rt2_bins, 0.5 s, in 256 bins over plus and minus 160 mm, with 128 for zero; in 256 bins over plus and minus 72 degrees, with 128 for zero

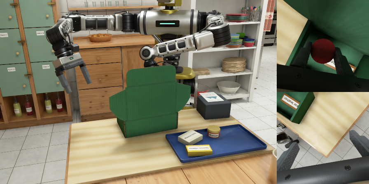R 527 -301 995, 10 39 -91, 97 -25 0, 110. L 433 9 904, 28 28 -92, 71 -71 0, 47. Base. Camera 1350 137 1302, -91 -22 -36, -22 97 -3

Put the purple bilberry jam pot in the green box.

0 128 128 128 128 128 128 0 129 128 76 128 128 128 168 128 128 128
